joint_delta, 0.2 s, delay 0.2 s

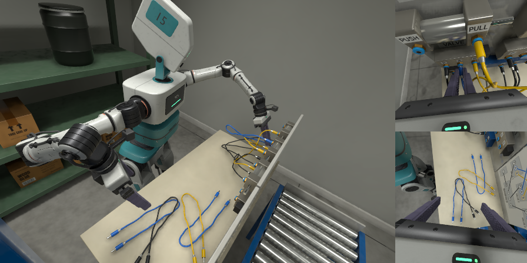R joints 100 112 -66 108 119 -109 -51, 257 -477 254, 22 34 -91, 85 -53 0, 128. L joints 114 30 -119 83 92 -48 38, 667 148 166, 54 -16 -83, -28 -96 1, 12. Torso joints 370. Base. Camera 502 -760 764, -22 78 -59, 92 36 14

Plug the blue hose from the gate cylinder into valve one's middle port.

R498495498496498502500500 L483485504470490519495488 B500500500
